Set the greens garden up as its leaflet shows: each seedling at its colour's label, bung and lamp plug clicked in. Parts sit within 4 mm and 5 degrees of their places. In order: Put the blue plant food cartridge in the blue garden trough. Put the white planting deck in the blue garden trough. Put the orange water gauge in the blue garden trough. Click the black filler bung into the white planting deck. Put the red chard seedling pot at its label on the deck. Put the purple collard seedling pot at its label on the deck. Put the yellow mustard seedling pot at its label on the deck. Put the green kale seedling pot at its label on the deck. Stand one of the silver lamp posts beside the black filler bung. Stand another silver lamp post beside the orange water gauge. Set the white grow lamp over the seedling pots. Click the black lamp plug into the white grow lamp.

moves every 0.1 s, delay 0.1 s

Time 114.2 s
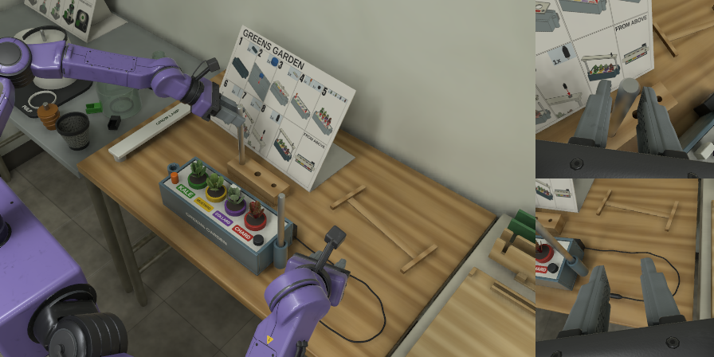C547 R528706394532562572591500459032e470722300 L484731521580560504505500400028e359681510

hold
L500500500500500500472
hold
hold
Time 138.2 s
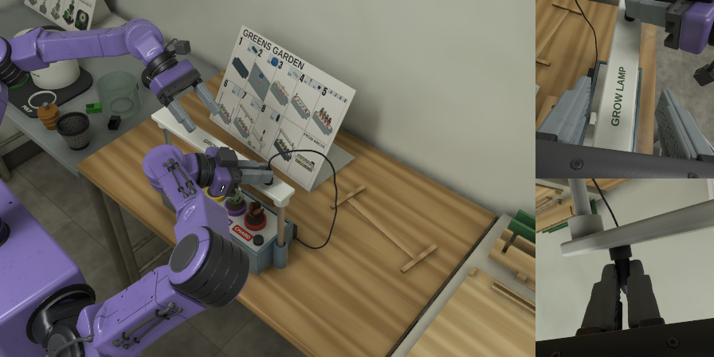C547 R501709452589536529469499595012e480661362 L467699481560560448433502425064e352682512

hold
hold
hold
R500500500
R500497500500500500500
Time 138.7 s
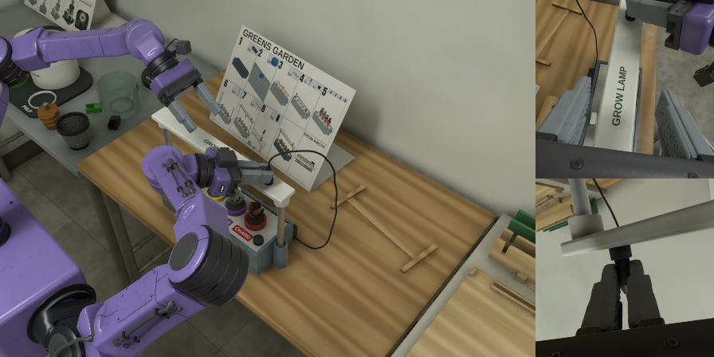C547 R501709452589535529470499595012e480661362 L467699481560560447433502425064e352682512

hold
hold
hold
hold
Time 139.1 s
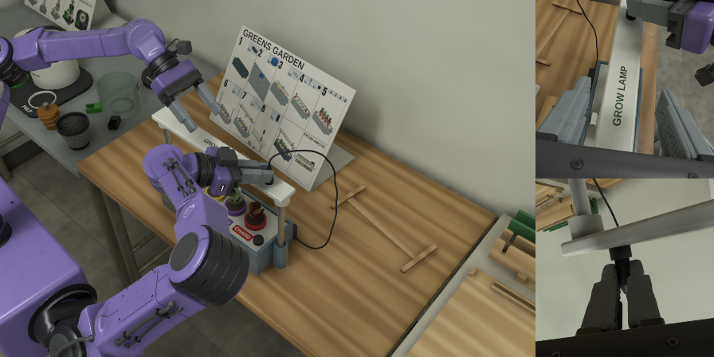C547 R501709452589535529470499595012e479661362 L467699481560560447433502425064e352682512

hold
R500501500
R500502500500500500516
hold
hold
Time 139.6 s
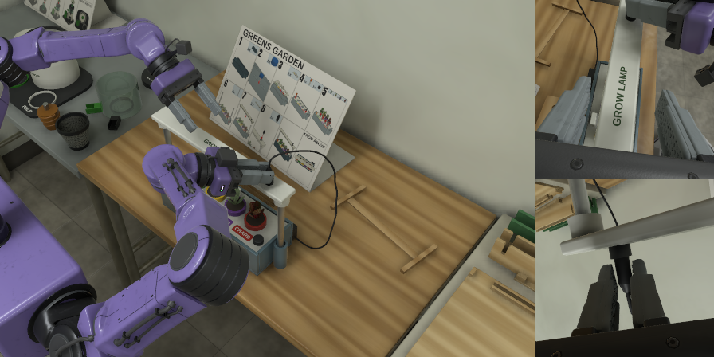C547 R501709452589535529470499595028e480661362 L467699481560560447433502426064e352682512

R500501500
R499500499
R494494498
R487487495
R479478493
R473473491500500500514e489489492
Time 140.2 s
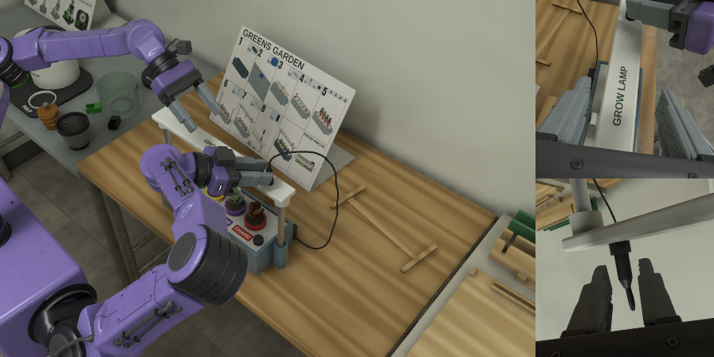C547 R500707451589535529470499595028e479660361 L467699481560560447433502425064e352682512

R467468490
R463466488500500500522
R463467488
R465470488500500500505
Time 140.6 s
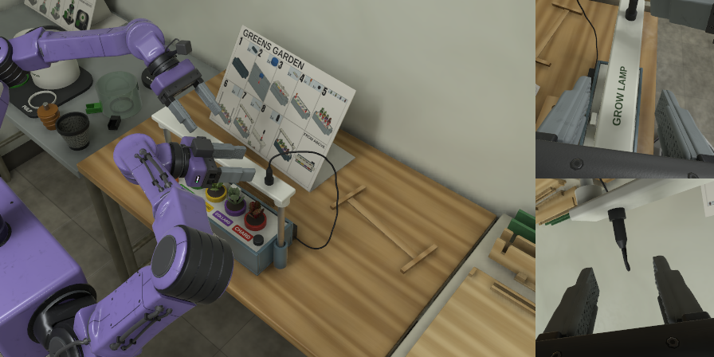C547 R489697448589535529469499595055e474655358 L467699481560560447433502426064e352682512

R472477491
R480484494
R489491497
hold
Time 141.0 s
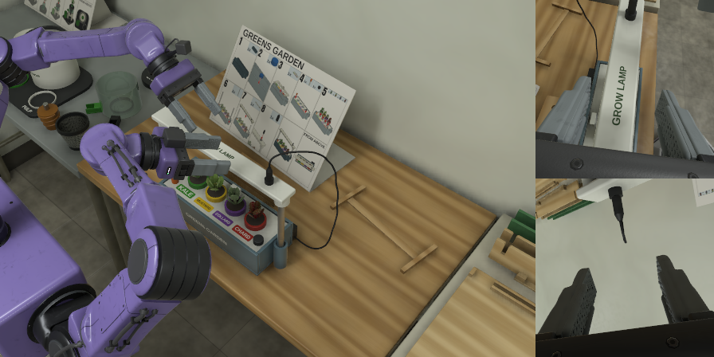C547 R478688444589535529469499595060e468651356 L467699481560560447433502426064e352682512

hold
hold
hold
hold
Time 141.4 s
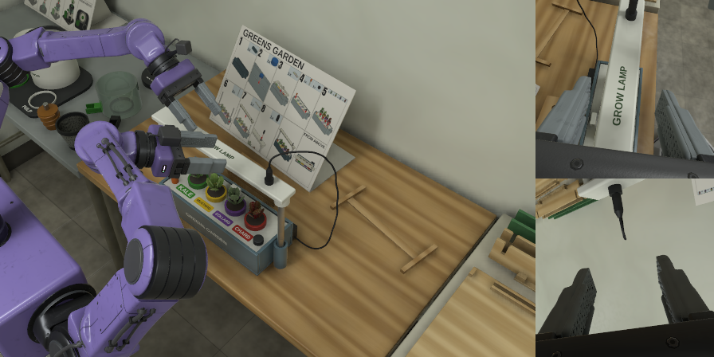C547 R477687444589535529469499595060e467650356 L467699481560560447433502426064e352682512

hold
hold
hold
hold
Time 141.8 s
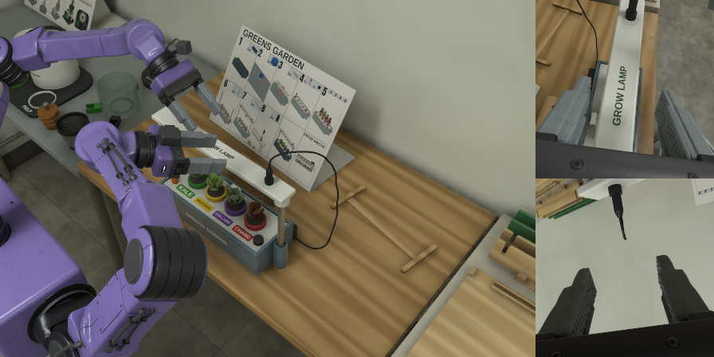C547 R477687444589535529469499595060e467650356 L467699481560560447433502425064e352682512

hold
hold
hold
hold
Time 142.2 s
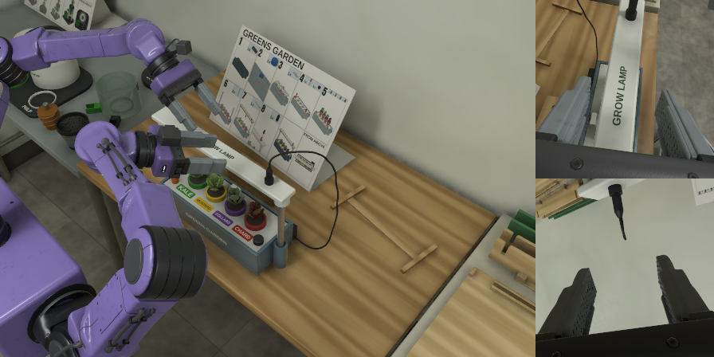C547 R477687444589535529469499595060e467650356 L467699481560560447433502425064e352682512

done
